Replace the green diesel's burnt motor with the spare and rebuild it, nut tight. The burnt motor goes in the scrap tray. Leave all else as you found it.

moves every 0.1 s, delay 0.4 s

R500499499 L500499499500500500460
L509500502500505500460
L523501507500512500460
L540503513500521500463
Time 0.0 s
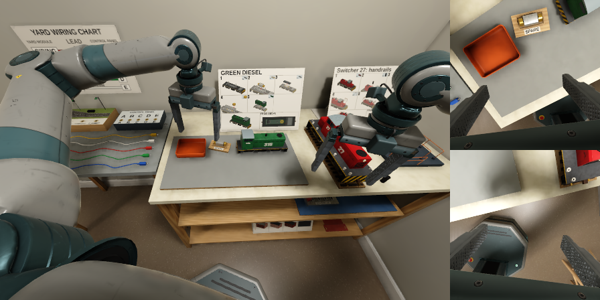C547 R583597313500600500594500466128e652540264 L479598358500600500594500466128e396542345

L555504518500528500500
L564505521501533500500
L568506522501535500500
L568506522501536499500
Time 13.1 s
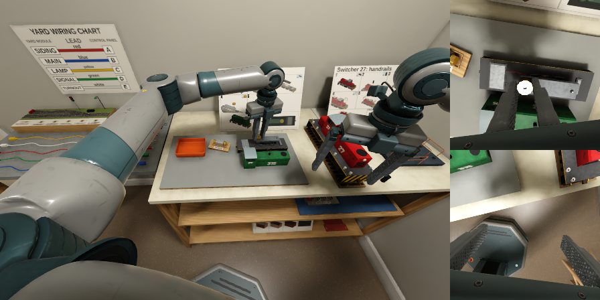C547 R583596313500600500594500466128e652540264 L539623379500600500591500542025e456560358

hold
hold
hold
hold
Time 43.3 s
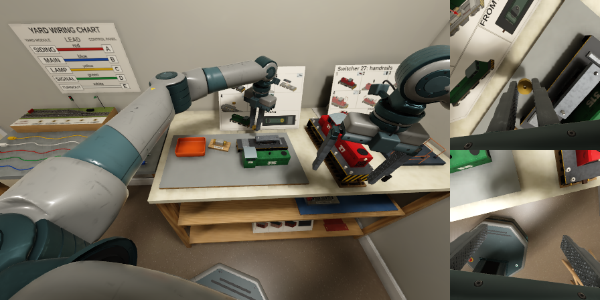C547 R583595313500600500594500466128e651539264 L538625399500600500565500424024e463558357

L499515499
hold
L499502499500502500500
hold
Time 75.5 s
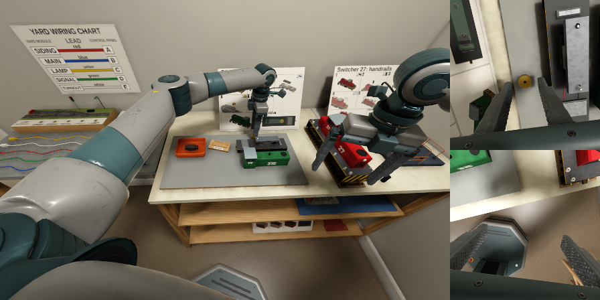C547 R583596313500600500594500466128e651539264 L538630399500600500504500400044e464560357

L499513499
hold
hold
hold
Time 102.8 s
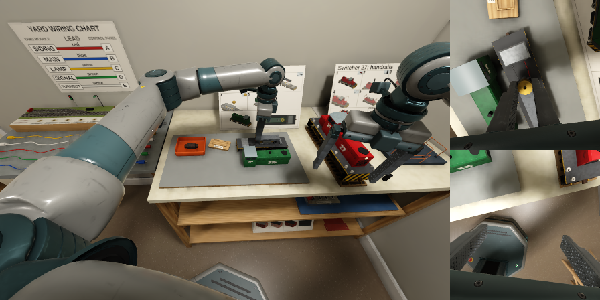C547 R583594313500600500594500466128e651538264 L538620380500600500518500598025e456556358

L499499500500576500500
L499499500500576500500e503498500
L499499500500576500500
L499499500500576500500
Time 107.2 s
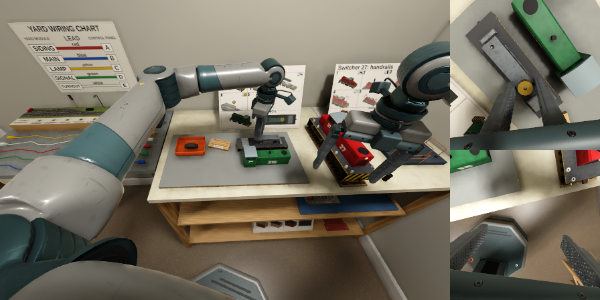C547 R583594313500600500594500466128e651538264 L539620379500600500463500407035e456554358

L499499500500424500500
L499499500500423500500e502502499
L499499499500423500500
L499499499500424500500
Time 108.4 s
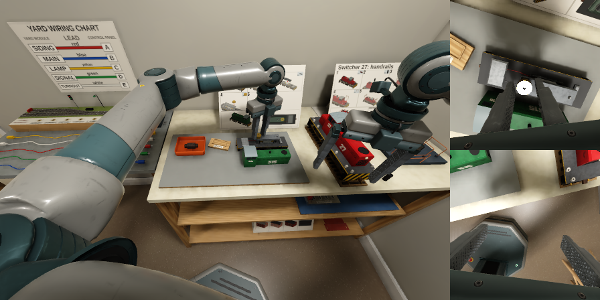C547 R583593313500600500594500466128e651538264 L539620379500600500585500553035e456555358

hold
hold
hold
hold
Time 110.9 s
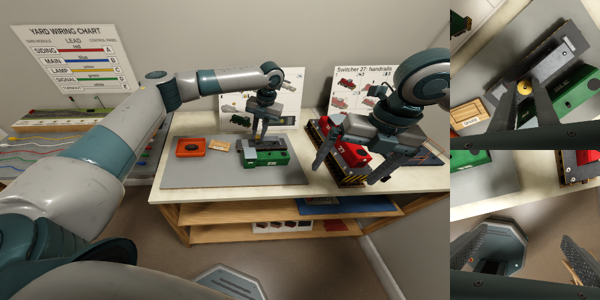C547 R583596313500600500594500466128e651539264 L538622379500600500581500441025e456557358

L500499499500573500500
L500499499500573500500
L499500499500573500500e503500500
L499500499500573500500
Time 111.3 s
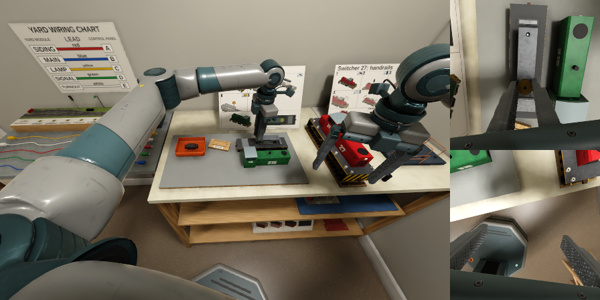C547 R583594313500600500594500466128e651538264 L538621379500600500514500401025e456555358

L499500499500573500500
L499501499500573500500e503501500
L499501499500573500500
L499501499500573500500
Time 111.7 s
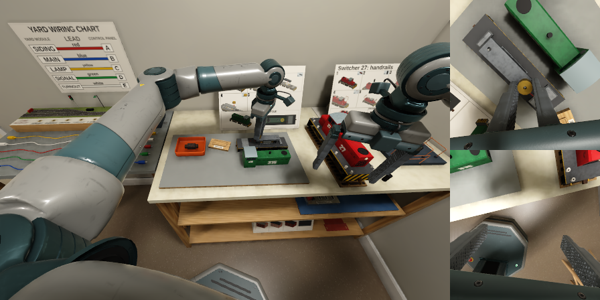C547 R583594313500600500594500466128e651538264 L538621380500600500438500421025e456555358

L499501499500565500500e503500500
L499501499500554500500
L499501499500545500500
L499500499500540500500
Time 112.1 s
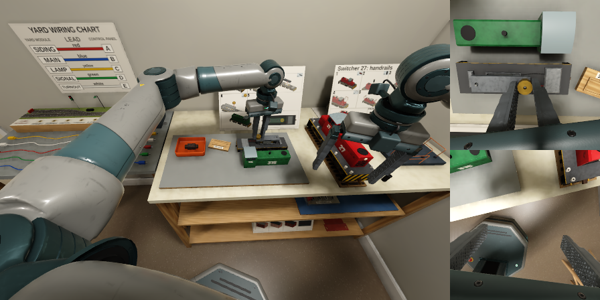C547 R583595313500600500594500466128e651538264 L538621380500600500401500490025e456555359

L499500499500530500500
L499499499
L499499499500509500500
hold
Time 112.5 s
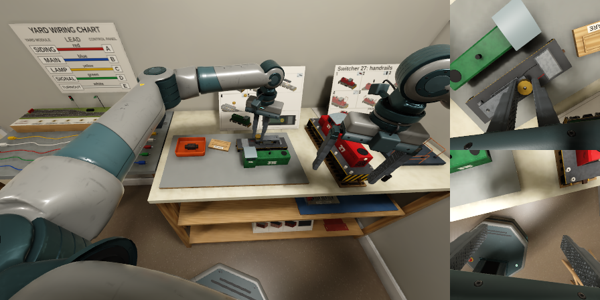C547 R583595313500600500594500466128e651538264 L538621380500600500412500547024e456555359

hold
hold
hold
L499499499500501500534
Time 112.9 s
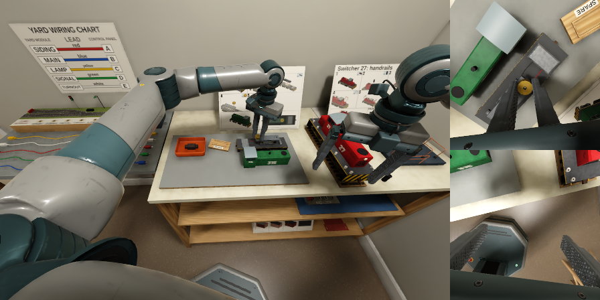C547 R583595313500600500594500466128e651538264 L538621379500600500423500564024e456555358

hold
hold
hold
L499494500
L499483499500497500500
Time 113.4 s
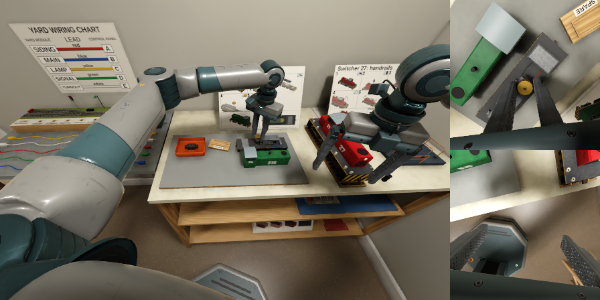C547 R583595313500600500594500466128e651538264 L538621379500600500423500564045e456555358

L500474497500489500500
L501475493500474500500e501485499
L502481489500460500500
L502488485500450500500
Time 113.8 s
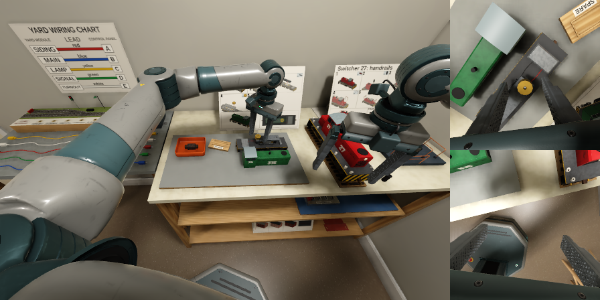C547 R583595313500600500594500466128e651538264 L538621379500600500424500565058e456555358

L502492483500446500500
L502495481500445500500
L503497480500444500500
L503498480500444500500e503498500
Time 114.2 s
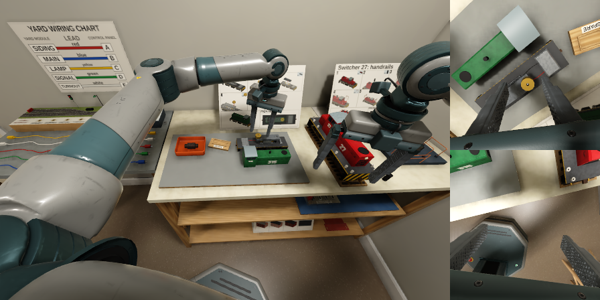C547 R583593313500600500594500466128e651538264 L539612377500600500408500540058e456549358

L503499480500444500500e504498500
L503499480500444500500e504498500
L503500480500444500500e503500499
L503500480500444500500e504500500
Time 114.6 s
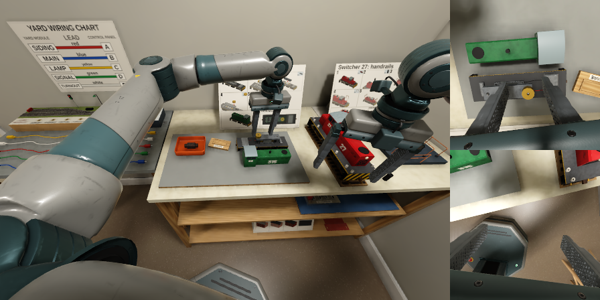C547 R583593313500600500594500466128e651538264 L540611372500600500402500480058e456548358

L503500480500444500500e504500499
L503500480500444500500e504500500
L502504481500448500500e504503499
L502509486499458499500e503505500
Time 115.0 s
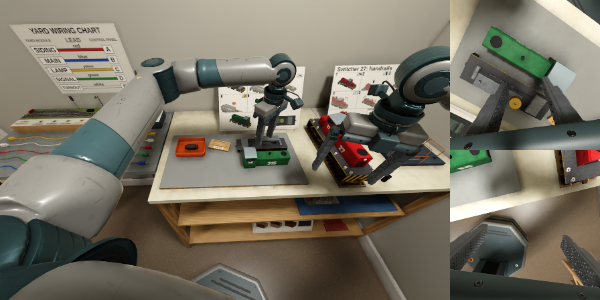C547 R583595313500600500594500466128e651538264 L541612366500600501431500427058e456549358

L501513490499470500500e501509500
L500509494499482500500
hold
hold
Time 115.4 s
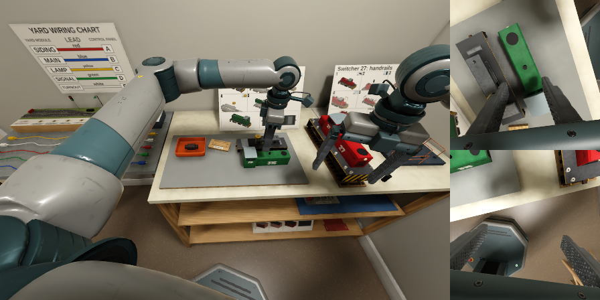C547 R583595313500600500594500466128e651538264 L542613360500600501484501401058e457548358

hold
hold
L499499500
hold
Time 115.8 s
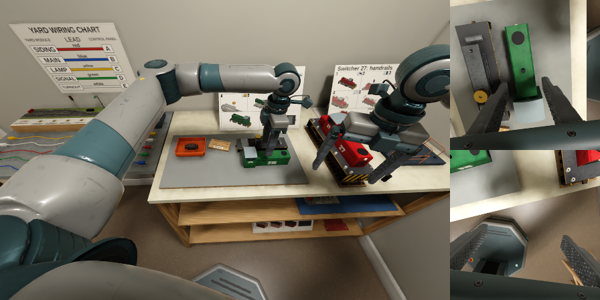C547 R583595313500600500594500466128e651538264 L543616358500600500505500400058e458550358

hold
L498499500
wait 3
L499511499
Re500501502 L500524499e501512500
L500536499
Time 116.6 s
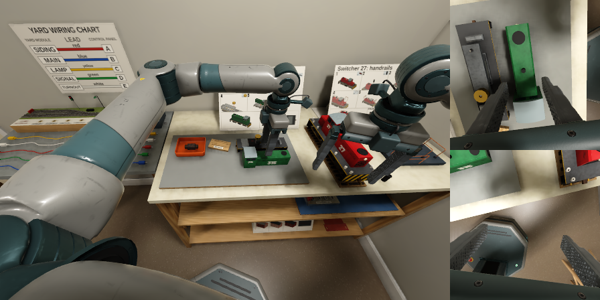C547 R583595313500600500594500466128e651539264 L543616358500600500505500400058e458551358

L500540499
L499537499
L499530499
L499518500501501499500
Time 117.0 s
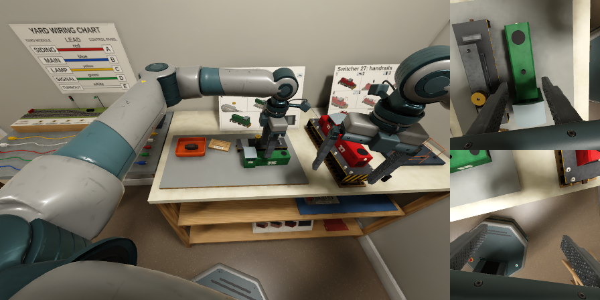C547 R583595313500600500594500466128e651539264 L543621358500600500505500400058e458553358

hold
hold
L499500499
hold
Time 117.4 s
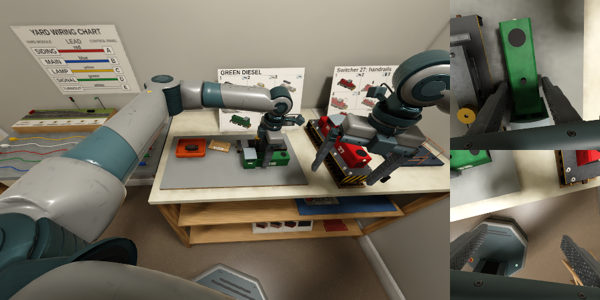C547 R583597313500600500594500466128e651540264 L543634358500600500505500400058e458560358

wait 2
L499499499500500500460
L499499499500500500460
L499499499500499500460
hold
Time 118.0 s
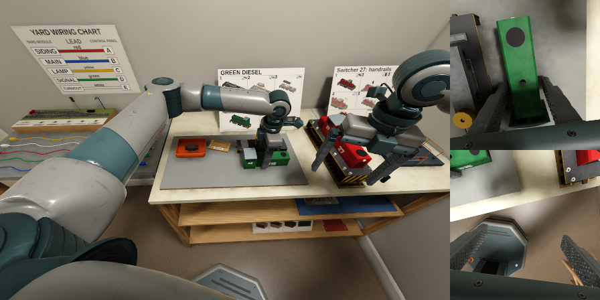C547 R583597313500600500594500466128e651540264 L543635358500600500504500400058e458562358

L499497499
L499485499500500500500
L499470500
L499452501
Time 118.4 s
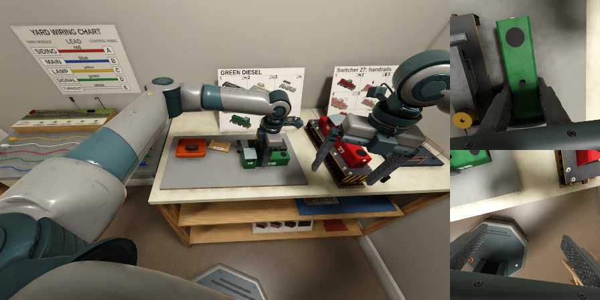C547 R583597313500600500594500466128e651540264 L543635358500600500504500400041e458562358

Re500502501 L499441505e501466501
L498444520
L496454537
L495471550
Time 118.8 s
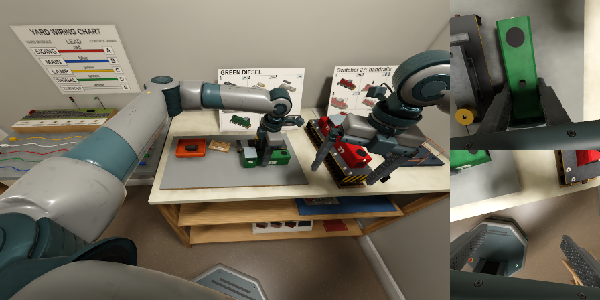C547 R583597313500600500594500466128e651540264 L543632358500600500505500400041e458560358

L494487554500501500500
L495501543
L496510529
L497510515
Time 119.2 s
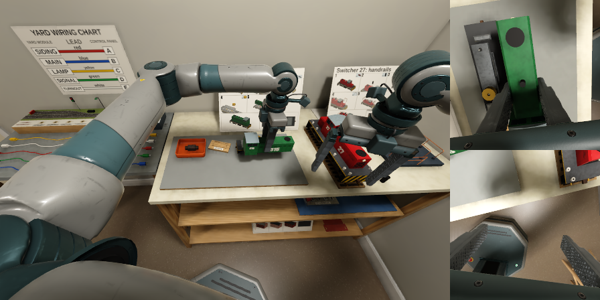C547 R583597313500600500594500466128e652541265 L542616364500600500505500400041e457550359

L498506506
hold
hold
hold
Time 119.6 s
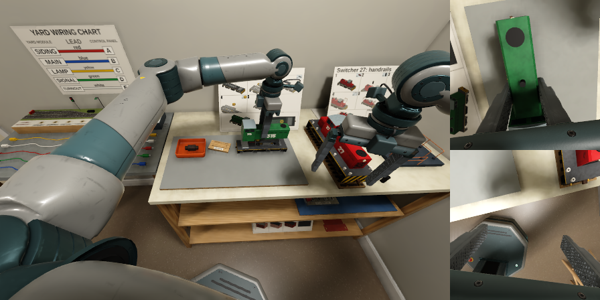C547 R583597313500600500594500466128e651541264 L541614378500600499504499400041e459550358

hold
hold
hold
hold
hold
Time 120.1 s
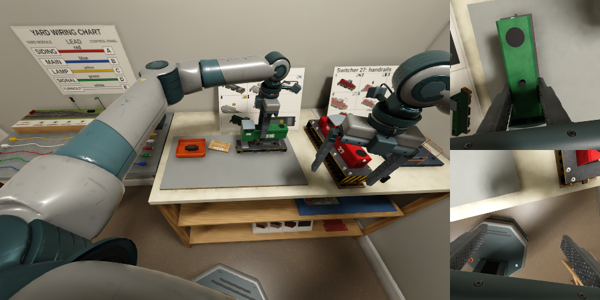C547 R583597313500600500594500466128e652541264 L541616380500600500504500400041e459551358

L499505499
L499511499
L499517499500499500500
L499520499e503510500
Re499499501 L499521499
L499520499
L499519499
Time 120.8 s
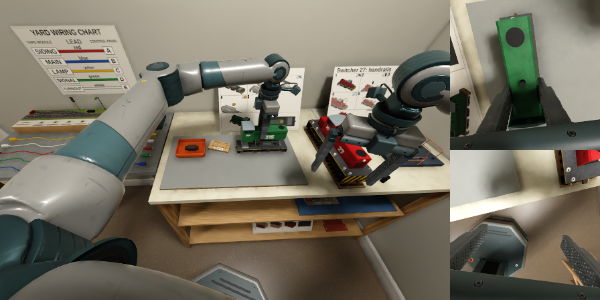C547 R583597313500600500594500466128e652541264 L541618380500600500504500400041e459552358

L499517499
L499512499
hold
hold
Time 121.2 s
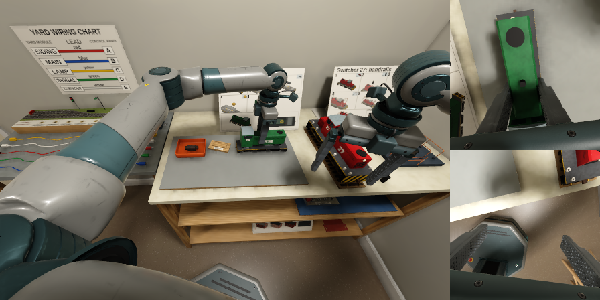C547 R583597313500600500594500466128e651540264 L541624380500600500505500400041e459555358

L499501499500500500500
hold
hold
L499499499
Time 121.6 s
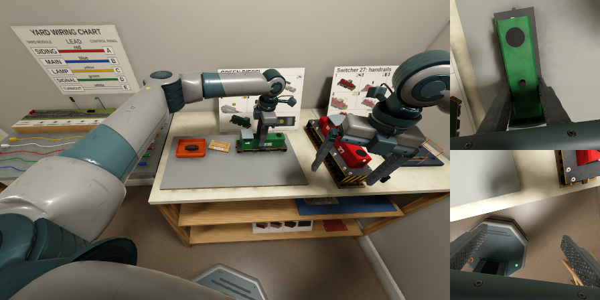C547 R583597313500600500594500466128e652540264 L541628380500600500504500400041e459557358

hold
hold
hold
L499499499500500500535
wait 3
L499498500
L499490500
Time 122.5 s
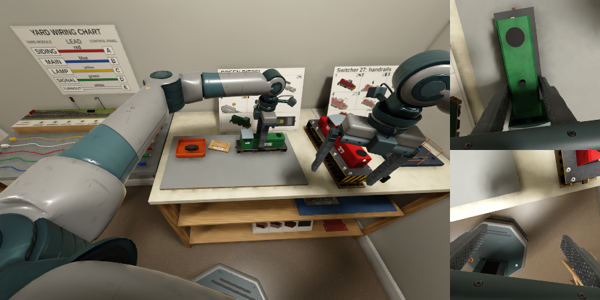C547 R583597313500600500594500466128e652540264 L541628380500600500504500400065e459557358

L499478499
L499462498
L498449497
L495442493
L490440487e492466499
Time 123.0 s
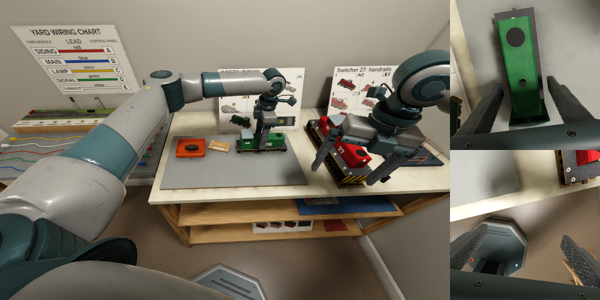C547 R583597313500600500594500466128e651540264 L541627380500600500504500400076e459557358

L484445479
L480451473
L478459472
L480467474
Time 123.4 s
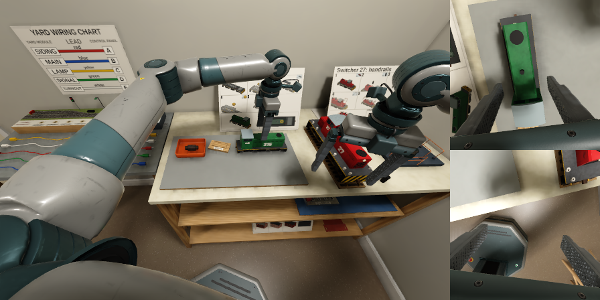C547 R583597313500600500594500466128e651540264 L541612379500600500504500400076e458550358

L485478481
L492488489
hold
hold
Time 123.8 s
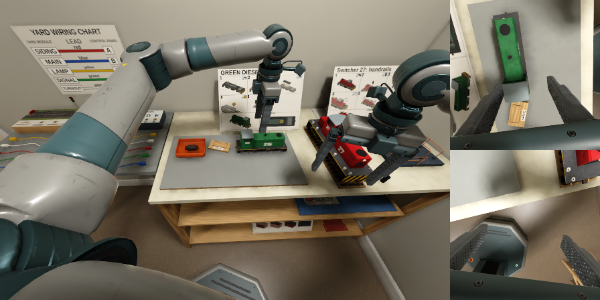C547 R583596313500600500594500466128e652540264 L535596371500600501504501400076e452540358

hold
hold
hold
hold
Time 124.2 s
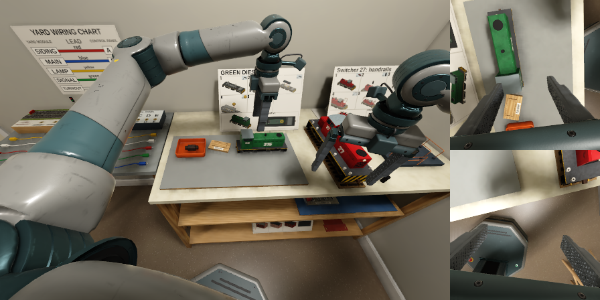C547 R583596313500600500594500466128e652540264 L532592368500600500504500400076e449538358

L499499499
hold
hold
hold
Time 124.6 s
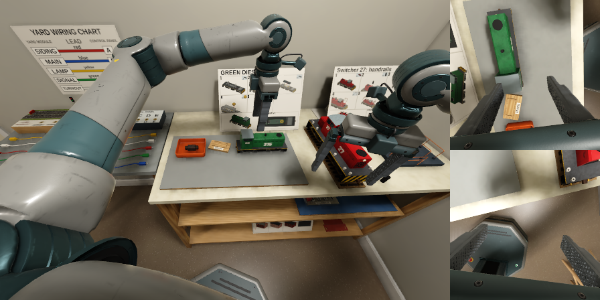C547 R583596313500600500594500466128e652540264 L532592368500600500504500400076e449538358

hold
hold
hold
hold
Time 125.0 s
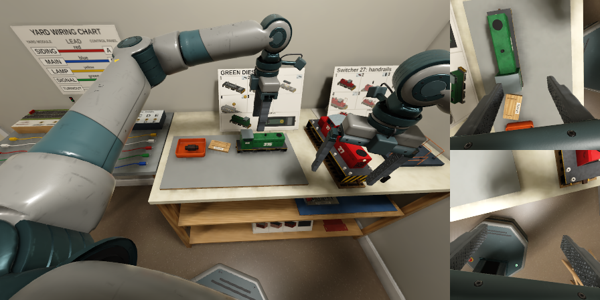C547 R583596313500600500594500466128e652540264 L532592368500600500504500400076e449538358

done
